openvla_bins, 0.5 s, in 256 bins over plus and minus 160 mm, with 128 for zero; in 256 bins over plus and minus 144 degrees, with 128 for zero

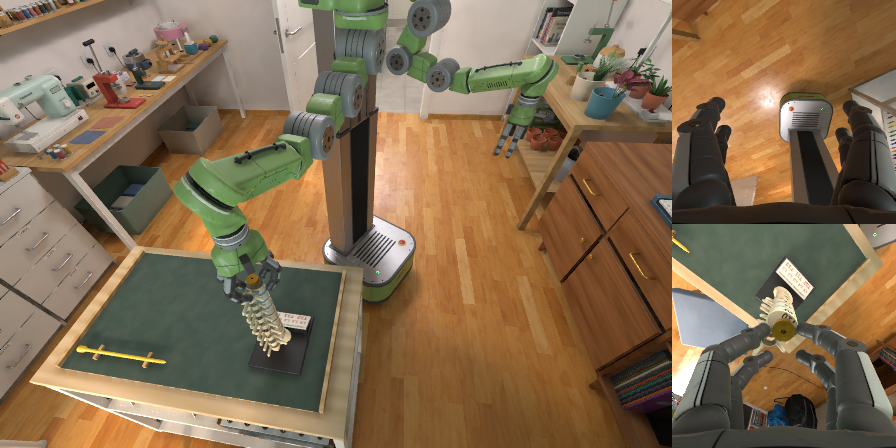R -165 124 619, 6 69 73, 84 -43 34, 29, tips 18 -22 147, 18 22 147, -18 22 146, -18 -22 146. L 636 -294 1109, 6 69 73, -63 59 -51, 126, tips 18 74 147, 18 -74 147, -18 -74 147, -18 74 147. Base. Camera 877, -6 -69 -72

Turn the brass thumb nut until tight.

134 119 137 125 92 90 58 128 128 128 128 128 128 128 128 128 128 128 128 128 128 128 128 128 128 255 128 128 128 128 128 128 128 128 128 128 128 128 128 128 128
